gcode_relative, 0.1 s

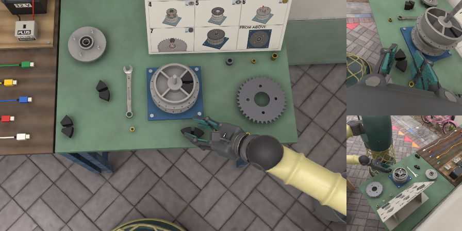R 558 -13 55, 15 75 -64, 98 -20 0, 44. Camera 310 -22 1115, 25 8 -97, 31 -95 0

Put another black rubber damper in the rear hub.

G91 G1 X0.6 Y0.6 Z-1.2
